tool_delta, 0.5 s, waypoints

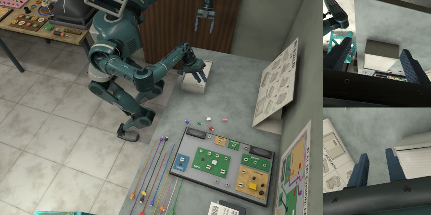R 145 1008 885, 48 84 -26, -73 54 42, 30. L 195 1014 1310, -19 85 -50, 93 -1 -36, 85. Base. Camera 1876, -6 81 58, 100 7 0

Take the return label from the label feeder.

R508493503501500501500 L536487466500499500500 B500500500
